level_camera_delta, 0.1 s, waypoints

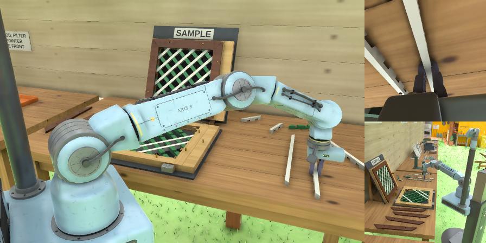R 432 509 838, 1 100 0, 94 -1 -34, 11. Base. Camera 524, 0 37 93, 100 0 0

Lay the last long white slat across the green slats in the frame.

R494465504500502500489 B500500500
